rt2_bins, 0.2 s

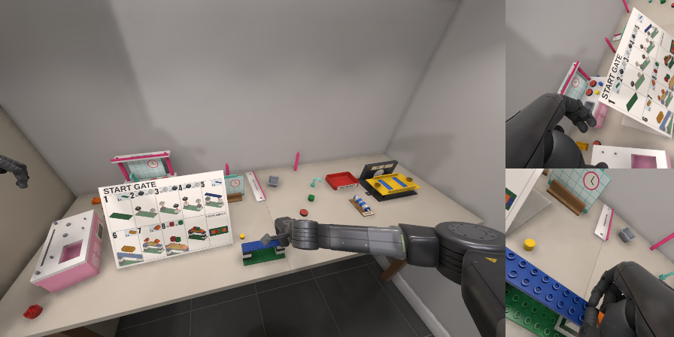R 461 -84 865, 1 1 -100, 97 22 1, 0, tips 18 40 102, 19 55 103, 7 43 71, -10 40 63, -21 39 57. L 369 612 1184, 0 0 -100, -89 45 0, 48, tips 15 -15 124, 24 -78 125, 6 -78 125, -10 -41 66, -21 -39 59. Base. Camera 77 6 1484, 80 3 -60, 3 -100 0

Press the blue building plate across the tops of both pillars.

0 129 128 132 128 128 128 255 128 128 128 128 128 128 128 128 126 128 128 127 128 128 128 128 128 128 128 128 128 128 128 128 128 128 128 128 128 128 128 128 128 128 128 128 128 128 128 128
